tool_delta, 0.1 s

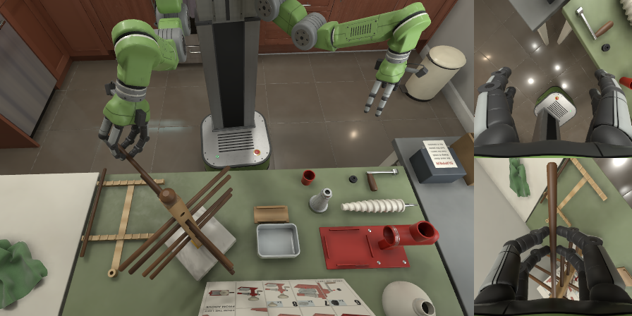R -292 510 323, -37 84 -39, 58 54 61, 7, tips 18 -11 147, 18 12 147, -18 12 147, -18 -12 146. L 485 644 607, 14 98 -14, -63 -2 -78, 126, tips 18 74 147, 18 -74 147, -18 -74 147, -18 74 147. Base. Camera 854, -2 86 50, 100 2 0

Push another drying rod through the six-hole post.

R474499500500500499493t500507497i500489496m500490496r500509497 L500500500 B500500500
